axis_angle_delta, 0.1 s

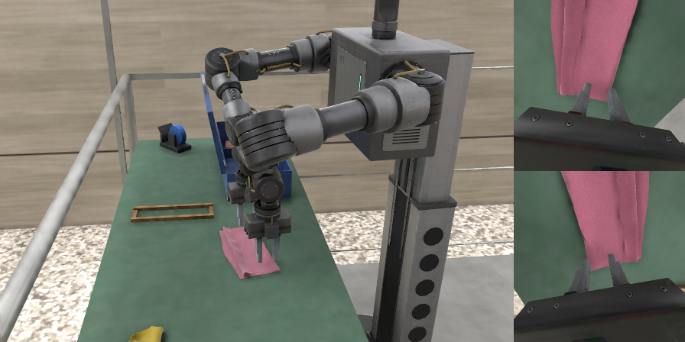R 404 -17 35, 0 0 -100, 99 11 0, 32. L 386 169 34, 0 0 -100, -99 -11 0, 31. Base. Camera 615 1271 786, -16 -90 -41, -98 18 0

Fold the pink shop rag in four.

right position: -1.1 -0.1 -0.1; rotation: -0.06 -0.04 -1.00 0.5; gripper: 2.8
left position: -1.2 -0.1 -0.1; rotation: 0.18 0.69 -0.71 0.6; gripper: 2.8
base: 0.0 0.0 0.0
